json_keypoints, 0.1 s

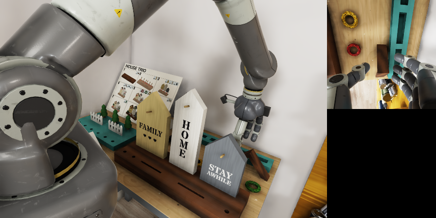R 708 7 125, 13 3 -99, 97 22 14, 57, tips 0 -41 176, 30 39 178, 0 40 178, -30 39 178. Base. Camera 41 -315 492, 60 71 -38, 78 -62 8
{"arm": {"points": [692.2, 3.3, 243.8, 670.7, -1.2, 119.6, 745.5, 15.6, 130.2], "thumb": [0.0, -41.1, 176.1], "index": [30.3, 39.2, 178.3], "middle": [0.0, 39.5, 178.0], "ring": [-30.3, 39.3, 178.2]}, "base": [0.0, 0.0, 0.000]}

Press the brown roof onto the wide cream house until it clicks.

{"arm": {"points": [699.4, -8.7, 239.6, 677.7, -12.8, 115.4, 753.2, 2.5, 126.1], "thumb": [0.0, -41.8, 176.2], "index": [30.3, 39.3, 178.3], "middle": [0.0, 39.7, 178.0], "ring": [-30.3, 39.5, 178.2]}, "base": [-0.1, 0.0, 0.000]}
